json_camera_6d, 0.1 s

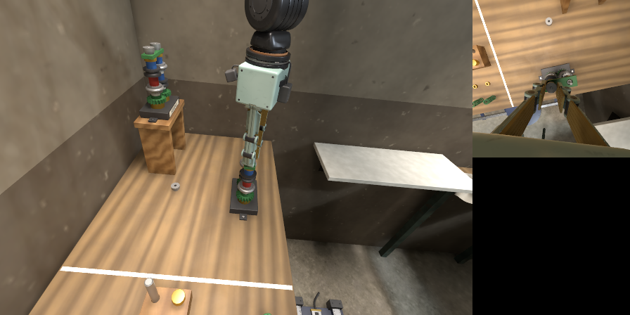R 42 -9 587, -9 78 62, 39 -54 74, 29. Base. Camera 566, 8 -78 -62
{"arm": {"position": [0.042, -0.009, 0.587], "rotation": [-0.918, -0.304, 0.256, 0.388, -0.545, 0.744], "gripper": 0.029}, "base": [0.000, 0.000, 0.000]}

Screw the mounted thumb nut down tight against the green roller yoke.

{"arm": {"position": [0.042, -0.009, 0.587], "rotation": [-0.724, -0.476, 0.499, 0.685, -0.405, 0.606], "gripper": 0.014}, "base": [0.000, 0.000, 0.000]}
